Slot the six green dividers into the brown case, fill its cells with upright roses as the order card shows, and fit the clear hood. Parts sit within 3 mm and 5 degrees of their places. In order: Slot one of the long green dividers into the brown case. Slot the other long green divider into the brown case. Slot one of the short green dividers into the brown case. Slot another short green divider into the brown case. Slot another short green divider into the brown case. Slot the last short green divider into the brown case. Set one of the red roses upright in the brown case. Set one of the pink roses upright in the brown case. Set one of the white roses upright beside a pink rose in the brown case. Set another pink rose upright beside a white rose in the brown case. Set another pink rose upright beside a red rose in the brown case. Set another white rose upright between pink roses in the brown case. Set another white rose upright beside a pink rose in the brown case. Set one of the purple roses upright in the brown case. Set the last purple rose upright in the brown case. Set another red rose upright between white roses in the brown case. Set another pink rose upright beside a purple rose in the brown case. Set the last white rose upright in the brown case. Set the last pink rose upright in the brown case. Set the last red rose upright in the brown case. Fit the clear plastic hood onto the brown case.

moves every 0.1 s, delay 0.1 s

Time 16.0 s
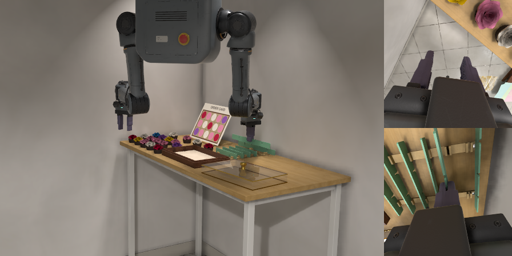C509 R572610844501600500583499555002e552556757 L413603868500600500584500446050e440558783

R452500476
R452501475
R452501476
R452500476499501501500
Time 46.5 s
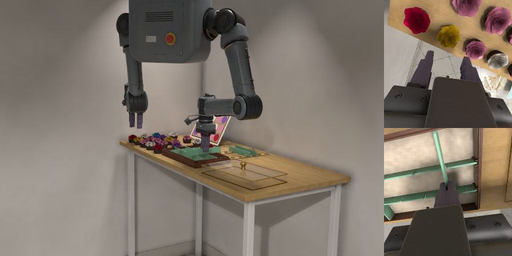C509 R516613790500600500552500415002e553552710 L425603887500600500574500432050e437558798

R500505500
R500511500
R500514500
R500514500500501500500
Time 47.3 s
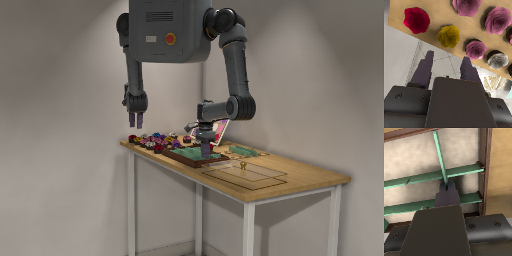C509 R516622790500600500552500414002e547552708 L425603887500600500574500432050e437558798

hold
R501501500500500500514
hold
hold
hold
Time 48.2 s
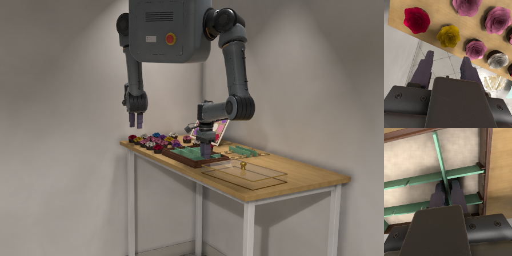C509 R516622790500600500551500414022e546552708 L425603887500600500574500432050e437558798

R504479503500503500500
R508479508500508500500
R513484513500513500500
R516493517500517500500
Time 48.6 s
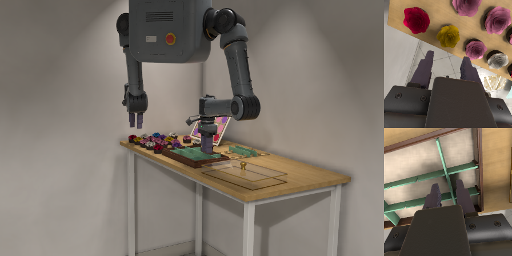C509 R519613792500600500544500410030e551552710 L425603887500600500574500432050e437558798

R517499518500518500500
R518501518500518500500
R519501518500519499500
R518500518500519499500
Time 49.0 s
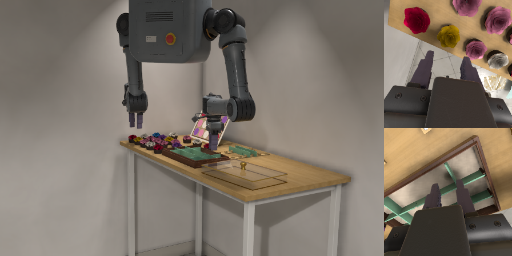C509 R526613800500600500517500402030e548554714 L425603887500600500574500432050e437558798

R518500518500518500500
R518501518500518500500
R518501517500518500500
R518500518500518500500
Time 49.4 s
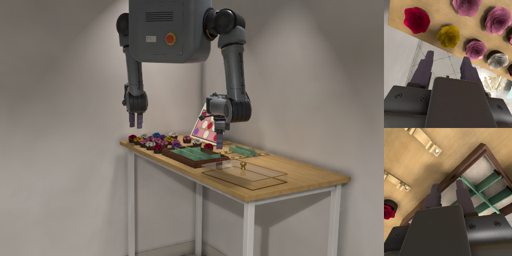C509 R534613808500600500489500401030e545556721 L425603887500600500574500432050e437558798

R518500518500519500500
R518501518500518499500
R518501517500518499500
R518500518500519500500
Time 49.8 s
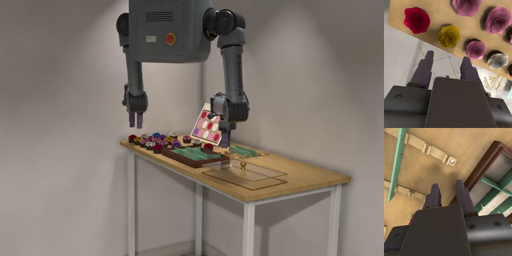C509 R542613816500600500461500408030e544557729 L425603887500600500574500432050e437558798

R518500518500518500500
R517500518500518500500
R518500517500518500500
R518500518500518500500
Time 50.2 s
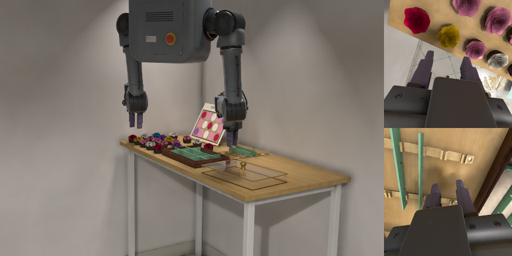C509 R550613824500600499436499423030e543558739 L425603887500600500574500432050e437558798

R517501517500517499500
R515500515501515499500
R512500511501512500500
R508500508500509500500
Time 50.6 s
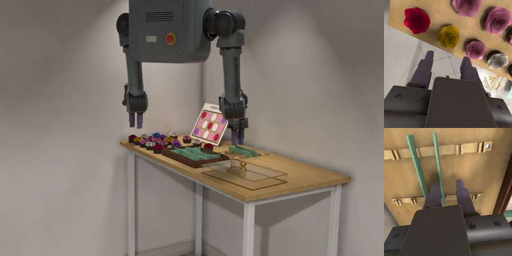C509 R557613831500600500419500441030e543557748 L425603887500600500574500432050e437558798

R506500506500506500500
R504500504500504500500
hold
hold
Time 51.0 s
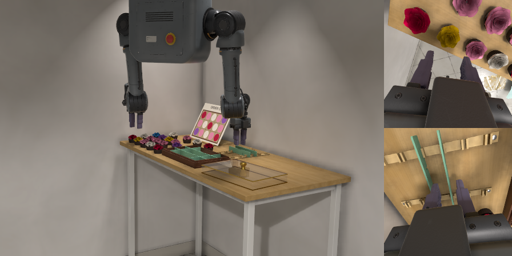C509 R560614834500600500414500448030e543557752 L425603887500600500574500432050e437558798

R500500500
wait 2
R500509500500500500488
R500518499
R499521499
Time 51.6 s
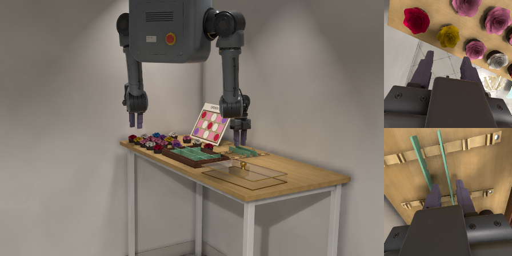C509 R560616834500600500414500448030e541557752 L425603887500600500574500432050e437558798

R500519499
R500511500
R500503500
hold
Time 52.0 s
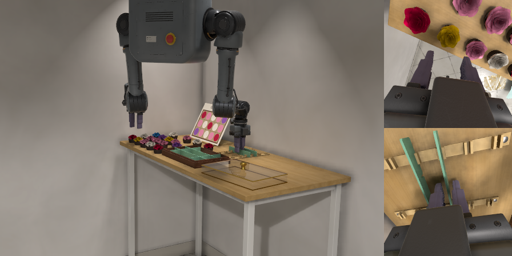C509 R559623834500600500415500448018e534556754 L425603887500600500574500432050e437558798

R501500500500500499482
R500500500
hold
hold
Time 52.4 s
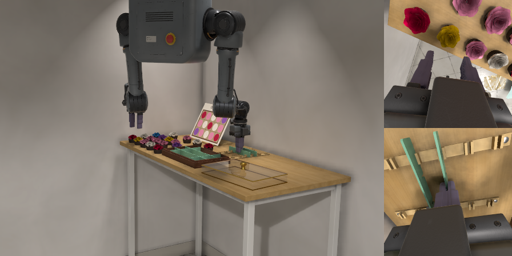C509 R559623834500600500415500448002e535556754 L425603887500600500574500432050e437558798

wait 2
R500489500
R500477500500499500500
R496471499500496500500
R489470497500491501500
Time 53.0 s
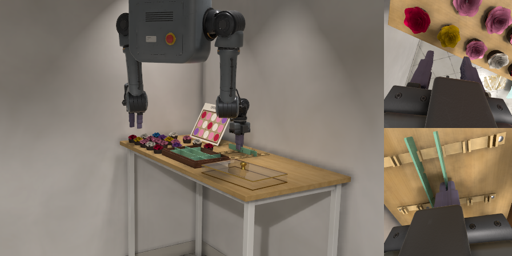C509 R559618833501600500415501448002e539557752 L425603887500600500574500432050e437558798

R481482494500486501500
R476495493500483500500
R474500492499482500500
R475500493499481501500
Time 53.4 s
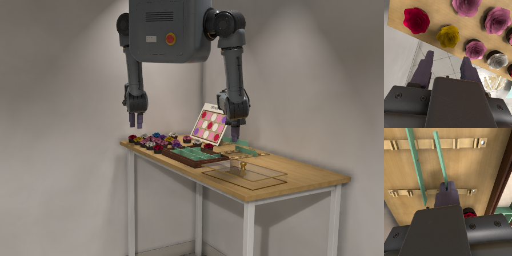C509 R552610831501600500427501432002e546557747 L425603887500600500574500432050e437558799

R476500493500481501500
R475500492500481500500
R475500492500481500500
R476500493500481500500
